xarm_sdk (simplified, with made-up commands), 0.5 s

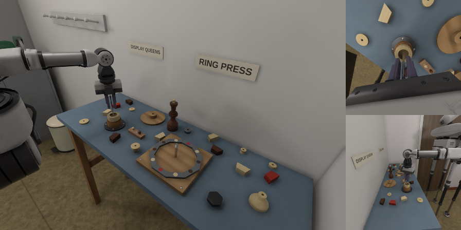R 684 193 115, 1 1 -100, 74 -67 0, 16. Base. Camera 189 -365 498, 77 36 -52, 45 -89 5
arm.set_servo_cartesian([683.7, 192.9, 114.7, 179.9, -0.5, 47.7])
arm.set_gripper_position(124)
base.move(0.0, 0.0, 0.0)

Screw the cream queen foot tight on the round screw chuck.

arm.set_servo_cartesian([683.7, 192.4, 115.0, 179.5, -0.2, 112.7])
base.move(-0.1, 0.1, 0.0)
